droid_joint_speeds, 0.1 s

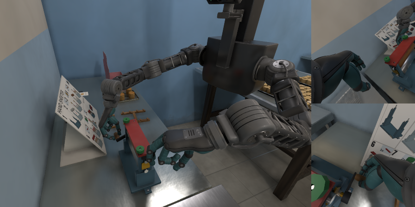R joints 74 16 -65 48 68 -75 48, 707 -102 78, -34 37 -86, 89 -18 -42, 15, tips 14 32 124, 24 62 124, 6 63 125, -11 43 56. L joints 64 38 -34 70 79 -63 -27, 732 269 245, 27 -22 -94, -73 59 -35, 50, tips 15 -14 124, 24 -79 125, 6 -80 125, -10 -41 65. Torso joints 331. Base. Camera 949 498 588, -54 -69 -48, -80 61 3

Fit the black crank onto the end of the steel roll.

[0.00, 0.00, 0.00, 0.00, 0.00, 0.00, 0.00, 1.00, 0.000, 0.000, 0.000, 0.000, 0.000, 0.000, 0.000, 0.000, 0.000, 0.000, 0.000, 0.000, 0.00, 0.00, 0.00, 0.00, 0.00, 0.00, 0.00, 0.48, 0.000, 0.000, 0.000, 0.000, 0.000, 0.000, 0.000, 0.000, 0.000, 0.000, 0.000, 0.000, 0.000, 0.000, 0.000, 0.00]
